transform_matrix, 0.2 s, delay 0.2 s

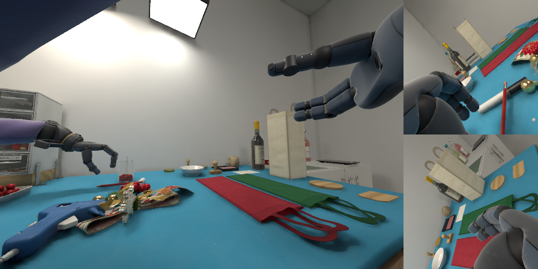R 503 -18 224, 47 88 -7, 80 -45 -40, 83, tips 17 -11 104, 26 92 107, 7 92 107. L 587 530 71, 29 -30 -91, -67 62 -41, 32, tips 17 -16 105, 26 -64 107, 7 -64 107. Camera 270 34 145, 92 37 8, 38 -93 0
right matrix: 0.385 0.795 0.468 0.503 -0.134 -0.454 0.881 -0.018 0.913 -0.402 -0.069 0.224; gripper: 0.083; thumb: 0.017 -0.011 0.104; index: 0.026 0.092 0.107; middle: 0.007 0.092 0.107
left matrix: -0.686 -0.668 0.289 0.587 -0.727 0.619 -0.296 0.530 0.018 -0.413 -0.910 0.071; gripper: 0.032; thumb: 0.017 -0.016 0.105; index: 0.026 -0.064 0.107; middle: 0.007 -0.064 0.107

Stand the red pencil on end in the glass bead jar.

right matrix: 0.385 0.795 0.469 0.503 -0.135 -0.454 0.881 -0.018 0.913 -0.402 -0.068 0.224
left matrix: -0.460 -0.843 0.279 0.587 -0.887 0.424 -0.182 0.514 0.035 -0.331 -0.943 0.072; gripper: 0.033; thumb: 0.016 -0.016 0.105; index: 0.026 -0.065 0.106; middle: 0.007 -0.064 0.106
